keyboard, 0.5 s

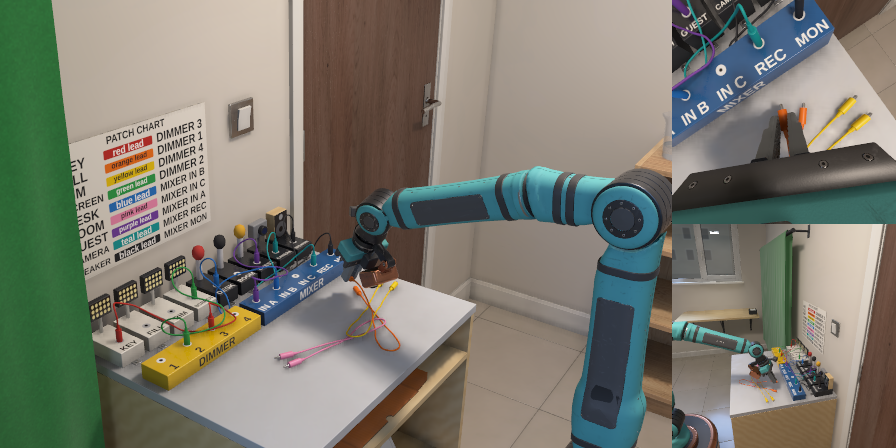R 47 888 1667, -26 89 37, 82 0 57, 12. Camera 949, 1 41 91, 100 -2 0

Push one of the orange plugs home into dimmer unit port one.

> d18 r59 s34 k9 e18 l4 x12
